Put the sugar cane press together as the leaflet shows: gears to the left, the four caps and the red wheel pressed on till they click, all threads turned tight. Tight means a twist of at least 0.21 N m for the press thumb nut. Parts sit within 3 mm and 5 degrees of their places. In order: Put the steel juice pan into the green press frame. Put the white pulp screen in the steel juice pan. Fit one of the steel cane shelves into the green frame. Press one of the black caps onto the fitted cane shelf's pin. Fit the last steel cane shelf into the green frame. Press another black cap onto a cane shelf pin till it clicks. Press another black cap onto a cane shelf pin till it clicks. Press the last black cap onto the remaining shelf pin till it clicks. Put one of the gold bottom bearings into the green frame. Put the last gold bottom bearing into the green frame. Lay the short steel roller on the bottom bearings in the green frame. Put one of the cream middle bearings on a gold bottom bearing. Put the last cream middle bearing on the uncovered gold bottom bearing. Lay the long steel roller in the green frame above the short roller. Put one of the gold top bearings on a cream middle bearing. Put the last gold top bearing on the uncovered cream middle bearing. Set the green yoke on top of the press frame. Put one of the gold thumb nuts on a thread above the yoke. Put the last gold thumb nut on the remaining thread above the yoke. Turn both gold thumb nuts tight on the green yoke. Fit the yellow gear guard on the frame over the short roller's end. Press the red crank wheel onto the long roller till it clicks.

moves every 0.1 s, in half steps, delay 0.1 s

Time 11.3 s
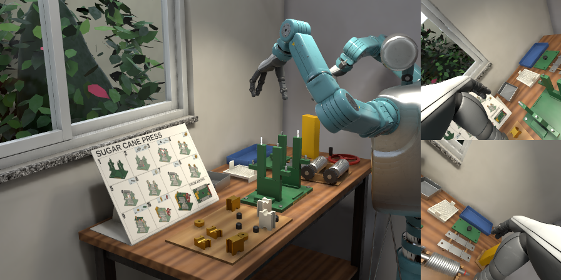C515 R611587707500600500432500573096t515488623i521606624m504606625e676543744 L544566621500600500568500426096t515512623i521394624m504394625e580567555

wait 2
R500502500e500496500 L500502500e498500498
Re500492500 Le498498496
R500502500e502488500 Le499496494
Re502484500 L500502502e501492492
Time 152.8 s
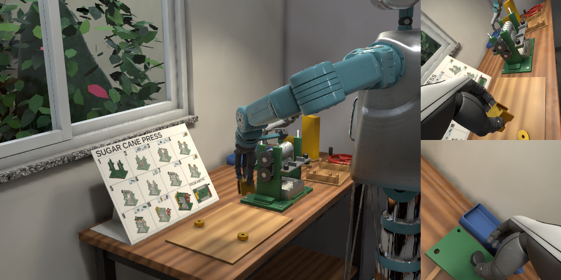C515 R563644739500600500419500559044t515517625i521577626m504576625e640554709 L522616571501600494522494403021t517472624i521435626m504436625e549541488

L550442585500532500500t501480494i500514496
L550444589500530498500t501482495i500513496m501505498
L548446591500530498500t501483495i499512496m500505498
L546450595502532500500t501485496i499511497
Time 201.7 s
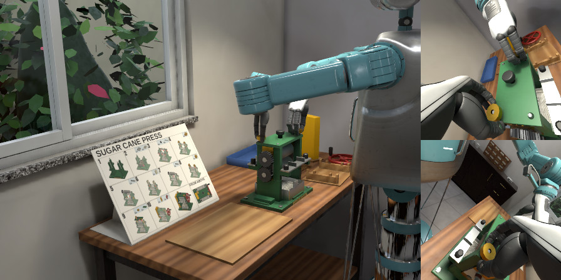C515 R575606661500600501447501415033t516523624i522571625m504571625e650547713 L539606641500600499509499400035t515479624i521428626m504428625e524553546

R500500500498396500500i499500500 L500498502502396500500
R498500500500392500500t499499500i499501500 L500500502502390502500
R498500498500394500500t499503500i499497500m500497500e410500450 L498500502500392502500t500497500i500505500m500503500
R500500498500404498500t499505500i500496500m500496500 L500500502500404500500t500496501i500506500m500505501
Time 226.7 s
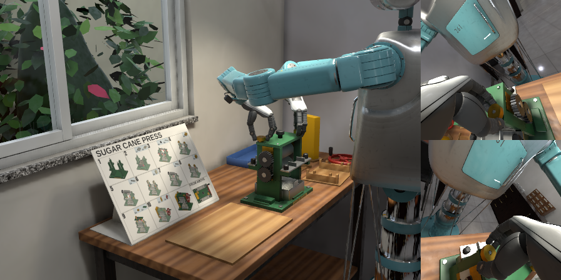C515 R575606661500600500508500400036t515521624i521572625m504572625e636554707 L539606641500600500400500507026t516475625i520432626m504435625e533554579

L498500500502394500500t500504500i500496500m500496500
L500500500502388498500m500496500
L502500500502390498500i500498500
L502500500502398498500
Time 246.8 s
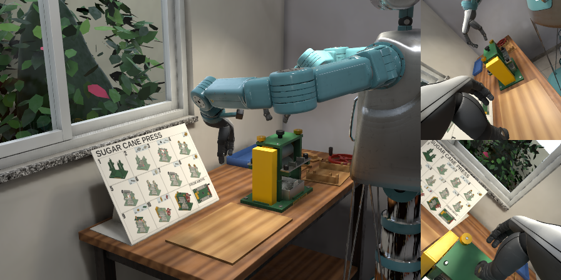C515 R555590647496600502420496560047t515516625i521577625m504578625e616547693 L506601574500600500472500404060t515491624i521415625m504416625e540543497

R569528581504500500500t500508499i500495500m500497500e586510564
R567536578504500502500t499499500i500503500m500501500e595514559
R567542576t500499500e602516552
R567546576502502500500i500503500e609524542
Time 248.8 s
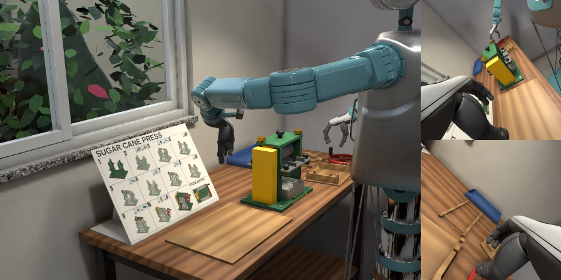C515 R627637728490599508422487561042t515518624i521575625m504576625e708547707 L506601574500600500472500404060t515491624i521415625m504416625e540543497

R558530564
R542520546
R524512526
R509506511502502500500
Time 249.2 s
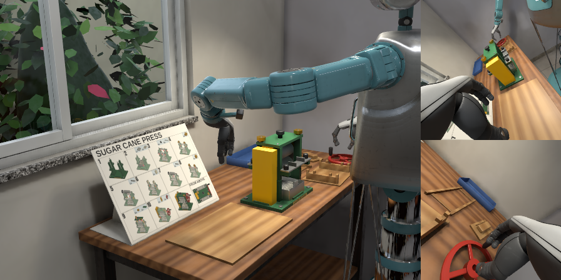C515 R640644741489599508422486561042t515518624i521575625m504576625e710546706 L506601574500600500472500404060t515491624i521415625m504416625e540543497

hold
R500500500
hold
R500504500
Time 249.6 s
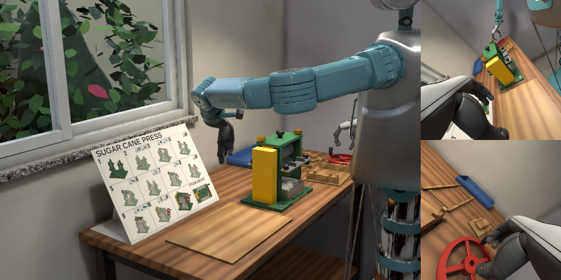C515 R641644742489599509422486561042t515518624i521575625m504576625e710547706 L506601574500600500472500404060t515491624i521415625m504416625e540543497

R498522500
R498542500500498500500
R498552498
R500552498t500503500i500498500m500498500
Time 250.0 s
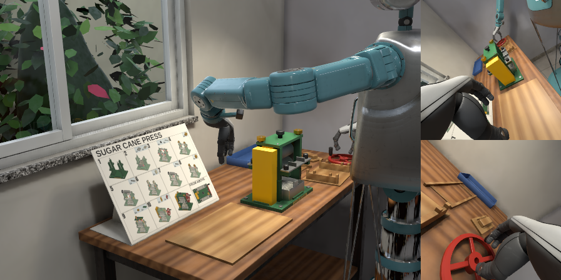C515 R641650742489599509422486561042t515518624i521575625m504576625e708550706 L506601574500600500472500404060t515491624i521415625m504416625e540543497

R500546500t500509500i500492500m500492500
R500538500t500511500i500488500m500489500
R500522500t500504499i500499500m500501500
Rt501519494i499492497m500498498
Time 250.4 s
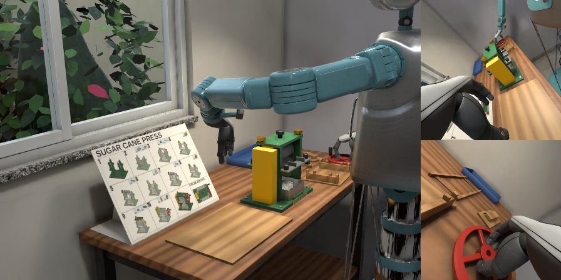C515 R640659742488599509422485561032t516522625i521569626m504569625e704557707 L506601574500600500472500404060t515491624i521415625m504416625e540543497

Rt503536486i499480492m500492496
Rt505544479i499472488m500485494
Rt504541480
Rt504543479i500469488m500483494
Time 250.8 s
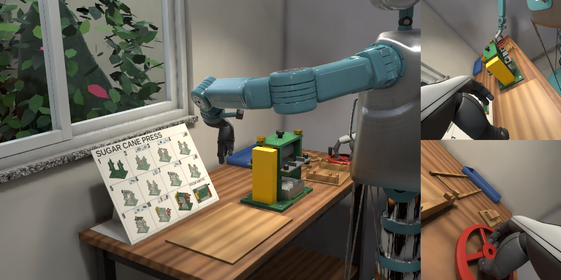C515 R641660742489599509422486561028t516527623i519569624m504571624e704558707 L506601574500600500472500404060t515491624i521415625m504416625e540543497

Rt504542479
hold
hold
hold
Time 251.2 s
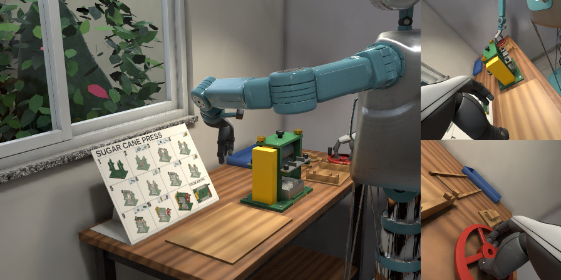C515 R641660742489599509422486561028t515526624i523568625m506571624e704557707 L506601574500600500472500404060t515491624i521415625m504416625e540543497

Re509508493
hold
Rt506544478i497472488e513512489
Re513514489
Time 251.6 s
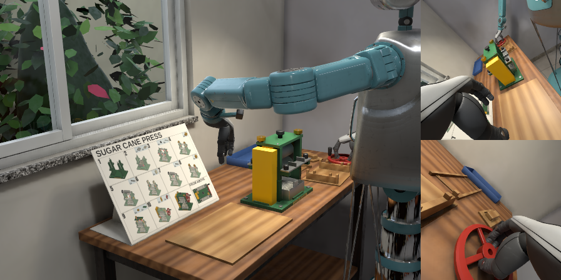C515 R641660742489599509422486561028t515526624i524568625m506571624e705558706 L506601574500600500472500404060t515491624i521415625m504416625e540543497

Re513512489
R500502500500500500500e511514489
Rt509547477i490475490e511512489
Re509514489
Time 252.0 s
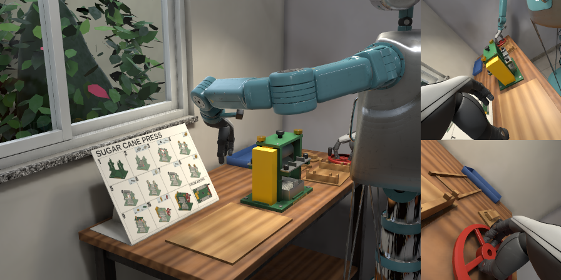C515 R641659742489599508422486561029t513524624i530565624m508572625e707561704 L506601574500600500472500404060t515491624i521415625m504416625e540543497

Re509514489
Rt510545477i497472488m498482493e509514489
Rt508539482i499475490m499485494e509514489
R498484500498500502500t507536484i499477491m500487495
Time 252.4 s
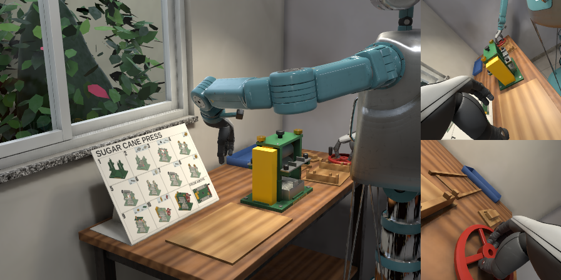C515 R641660742489599509422486561027t516526624i520568625m504570624e709563702 L506601574500600500472500404060t515491624i521415625m504416625e540543497

R498456498496500504500t506535485i500478492m500488496
R498434500491500509500t504537484i499477491
R498432496483498514500t503541481i500474490m500487496
R497436494478498518500t503544478i500471488m500486495
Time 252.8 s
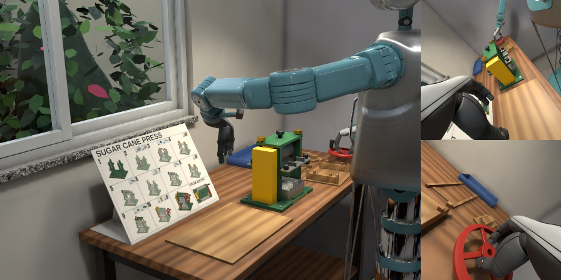C515 R641650742484599503422486562027t520526624i519568625m504568624e712557702 L506601574500600500472500404060t515491624i521415625m504416625e540543497

R489442485476498520500
R482448478474498522500t502544478m501487495
R474452474472500524500i504470488
R469458467470500525500
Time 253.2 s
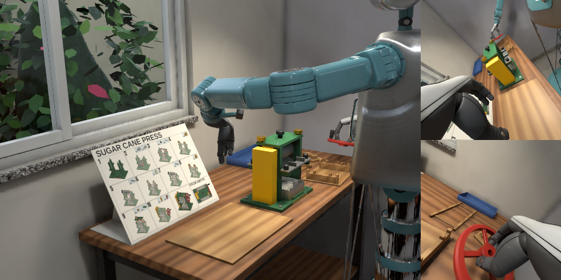C515 R637638737470594485424486563026t520527624i516568625m503567624e715550701 L506601574500600500472500404060t515491624i521415625m504416625e540543497

R461466460470498525500t500543478
R456474456470498525500
R452480451470498525500i496472488m498484494
R448484449470498525500
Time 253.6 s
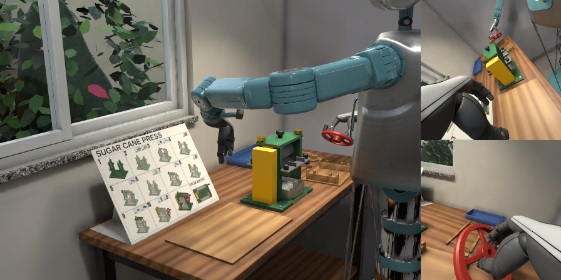C515 R628631727454581464426487566027t516526624i524567625m507570625e717552700 L506601574500600500472500404060t515491624i521415625m504416625e540543497

R443486447470498525500
R439490444470498525500
R437492444470498525500
R437492444470498523500
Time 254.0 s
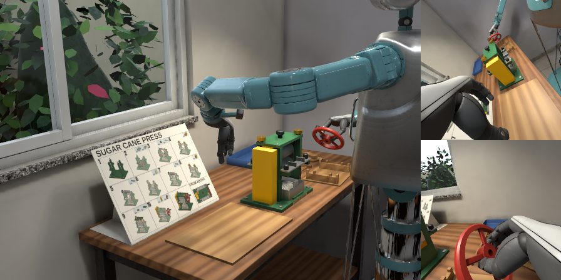C515 R615628715441561447427488567027t515526624i522567625m505570625e715562698 L506601574500600500472500404060t515491624i521415625m504416625e540543497

R437492444470500523500
R435492444470500525500
R433492444470498525500
R433492442472498525500
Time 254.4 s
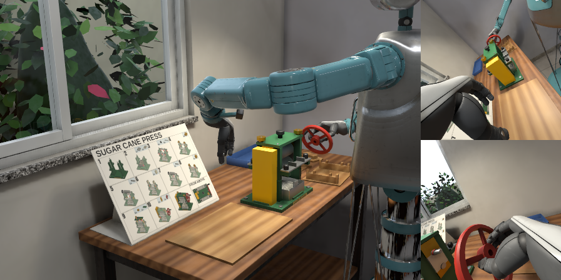C515 R600625702433535435428490569027t515526624i522567625m505570625e709577694 L506601574500600500472500404060t515491624i521415625m504416625e540543497

R435492440472500525500
R435490438470500523500
R443492441474498520500
R451498443483498514500
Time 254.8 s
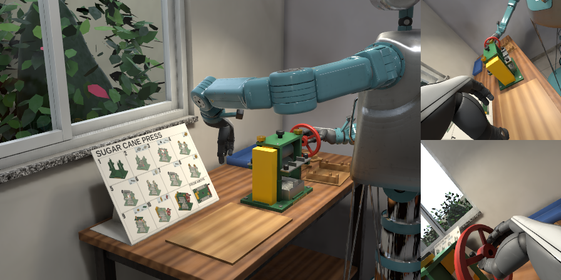C515 R586622689430507429429493570027t515526624i522567625m505570625e699591687 L506601574500600500472500404060t515491624i521415625m504416625e540543497

R464500455491500509500
R475498466t507544478m499483493
R486498479498500500500
hold
